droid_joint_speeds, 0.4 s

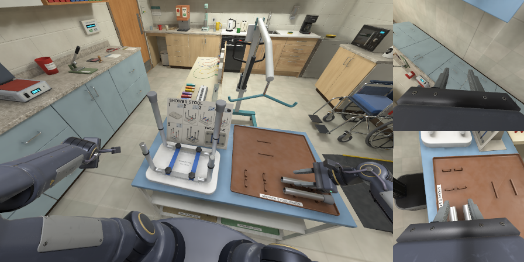R joints 93 61 92 96 135 -76 -86, 405 -391 141, 22 58 -78, 97 -15 16, 44. L joints 51 -15 10 128 128 -20 -73, 309 501 241, 40 50 -77, -82 -17 -54, 45. Torso joints 512. Base. Camera 51 13 728, 69 12 -71, 18 -98 0

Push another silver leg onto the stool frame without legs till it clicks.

[-0.01, 0.19, -0.17, -0.53, -0.14, -0.39, -0.62, 0.60, 0.00, 0.00, 0.00, 0.00, 0.00, 0.00, 0.00, 0.59, 0.000, 0.000, 0.000, 0.000]
